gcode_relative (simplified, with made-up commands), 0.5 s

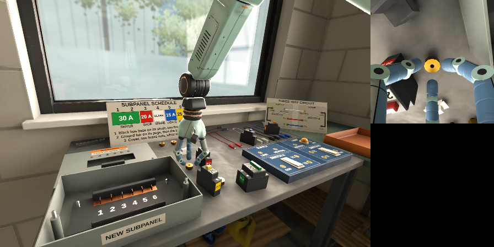R 491 36 37, -1 0 -100, 78 62 0, 32, tips 0 -25 146, 20 12 146, -20 12 146. Base. Camera 33 279 330, 86 -41 -30, -42 -91 5

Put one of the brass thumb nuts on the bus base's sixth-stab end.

G91 G1 X-0.3 Y0.2 Z-19.0 A0.0 B0.0 C0.0 S26.2
M100 (thumb) 0.0 6.1 0.3
M100 (index) -3.4 -2.8 0.0
M100 (middle) 4.1 -2.6 0.6
